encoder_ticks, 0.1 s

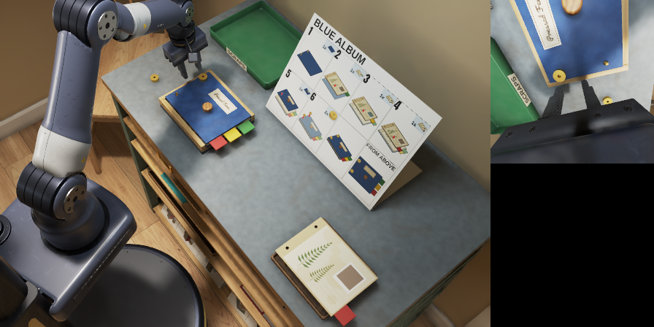R joints -3 45 76 -2 55 114, 586 25 82, 8 -3 -100, -94 34 -8, 38. Torso joints 518. Base. Camera -197 -645 1196, 45 29 -84, 52 -85 -1
2009,2558,2913,2023,2672,3350,38,518,0,0,2048

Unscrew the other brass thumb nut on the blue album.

2033,2574,2883,2040,2709,3612,38,518,0,0,2048
